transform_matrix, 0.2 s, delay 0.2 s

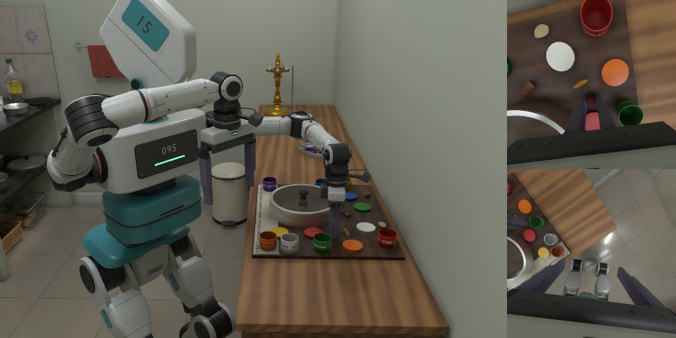R 372 18 1024, 0 0 -100, 0 -100 0, 128. L 452 367 785, 0 0 -100, 61 -79 0, 22. Base. Camera 1118 -648 1491, -65 66 -38, 71 70 -1
right matrix: 1.000 -0.001 0.001 0.372 -0.001 -1.000 0.002 0.018 0.001 -0.002 -1.000 1.024; gripper: 0.128
left matrix: 0.793 0.609 0.002 0.452 0.609 -0.793 -0.001 0.367 0.001 0.002 -1.000 0.785; gripper: 0.022
base: 0.000 0.000 0.000

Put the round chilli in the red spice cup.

left matrix: 0.782 0.623 0.005 0.469 0.623 -0.782 0.004 0.376 0.007 0.000 -1.000 0.814; gripper: 0.017
